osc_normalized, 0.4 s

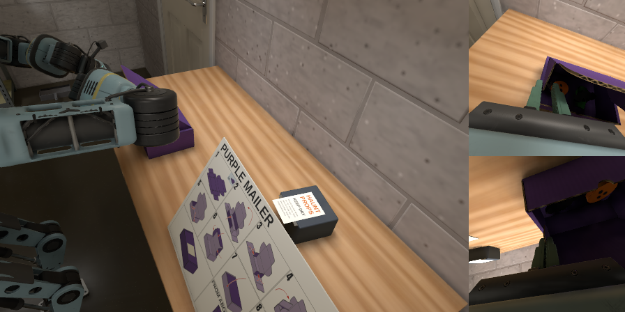R 489 -44 130, 73 -12 -67, 21 98 5, 2. L 503 172 143, 77 -10 -62, -10 -99 4, 20. Base. Camera 214 -766 677, 47 57 -67, 80 -60 6

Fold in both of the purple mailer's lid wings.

[0.000, 0.000, 0.000, 0.000, 0.000, 0.000, 1.00, -0.019, 0.154, 0.083, 0.338, -0.023, -0.655, 0.28, 0.000, 0.000, 0.000]
